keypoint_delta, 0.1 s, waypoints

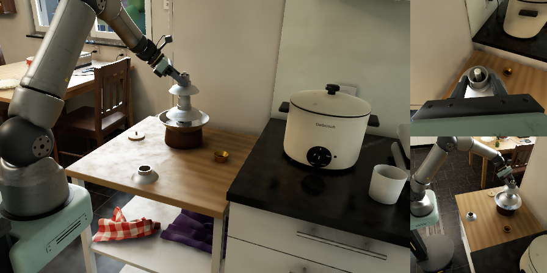R -73 326 1215, 76 64 11, 14 0 -99, 50. Base. Camera 1411, 2 42 91, 100 -4 0

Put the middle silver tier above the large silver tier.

R499520499504498488500498516 B500500500
